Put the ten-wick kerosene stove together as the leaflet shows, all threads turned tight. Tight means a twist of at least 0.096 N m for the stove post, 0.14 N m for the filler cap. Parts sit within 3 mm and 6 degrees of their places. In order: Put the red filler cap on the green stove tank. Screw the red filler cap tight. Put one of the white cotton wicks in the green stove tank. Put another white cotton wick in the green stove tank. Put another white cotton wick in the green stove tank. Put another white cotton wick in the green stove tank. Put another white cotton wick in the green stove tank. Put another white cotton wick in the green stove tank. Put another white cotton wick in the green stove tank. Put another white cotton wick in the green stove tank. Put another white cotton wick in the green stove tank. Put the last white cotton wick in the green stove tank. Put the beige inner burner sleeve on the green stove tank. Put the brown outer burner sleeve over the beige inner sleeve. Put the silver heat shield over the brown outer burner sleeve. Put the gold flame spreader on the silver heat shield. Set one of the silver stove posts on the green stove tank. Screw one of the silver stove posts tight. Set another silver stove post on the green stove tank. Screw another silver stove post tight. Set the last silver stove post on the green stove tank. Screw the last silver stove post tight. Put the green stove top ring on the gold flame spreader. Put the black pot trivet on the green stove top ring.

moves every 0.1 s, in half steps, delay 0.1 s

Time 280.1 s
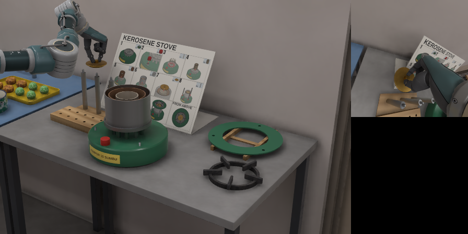C524 R429658751500600500586500551004t515533624i516559626m507545563r490543556l478542551e415630656

R536456405498504500500
R536464401498504500500e539486419
R536472399498504500500e536488411
R536476399500504500500e530492411
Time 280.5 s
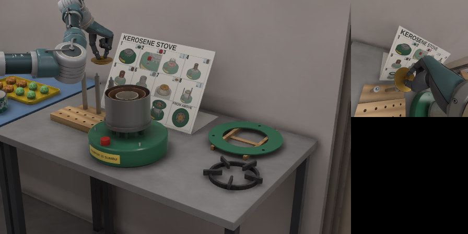C524 R437650730501600500588499548004t515533624i516559626m507545563r490543556l478542551e424628638

R536480399500504502500
R536484399498504502500
R536486399498504500500
R534488401498504500500
